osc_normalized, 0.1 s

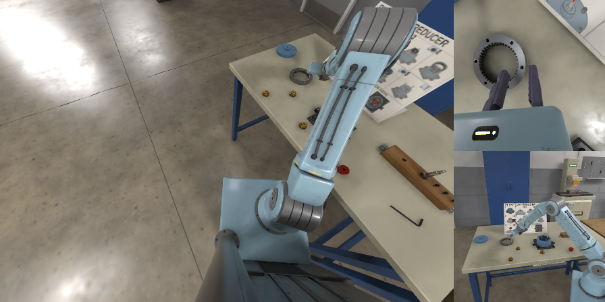R 704 -233 915, 64 -9 -76, -16 -99 -1, 34. Camera 1 188 1429, 43 3 -90, 6 -100 0

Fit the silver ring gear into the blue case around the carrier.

[0.000, 0.000, 0.000, 0.000, 0.000, 0.000, 0.04]
